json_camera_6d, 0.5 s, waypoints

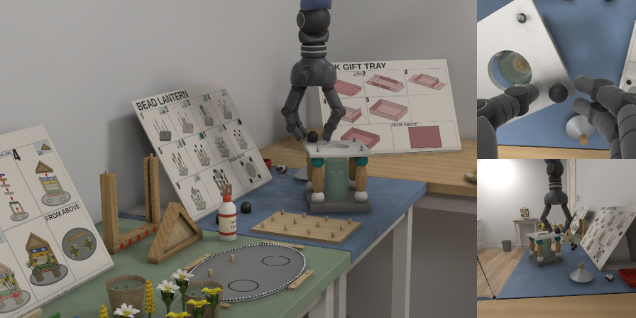R 179 -65 1893, 2 97 22, -89 -9 46, 42, tips 0 -33 176, 15 31 178, -15 32 178. Base. Camera 538, -2 -97 -23
{"arm": {"position": [0.179, -0.065, 1.893], "rotation": [-0.463, 0.208, -0.861, -0.886, -0.087, 0.456], "gripper": 0.042, "thumb": [0.000, -0.033, 0.176], "index": [0.015, 0.031, 0.178], "middle": [-0.015, 0.032, 0.178]}, "base": [0.000, 0.000, 0.000]}

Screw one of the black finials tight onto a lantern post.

{"arm": {"position": [0.179, -0.071, 1.894], "rotation": [0.468, 0.188, -0.864, -0.884, 0.125, -0.451], "gripper": 0.042, "thumb": [0.000, -0.033, 0.176], "index": [0.015, 0.031, 0.178], "middle": [-0.015, 0.032, 0.178]}, "base": [0.000, 0.000, 0.000]}
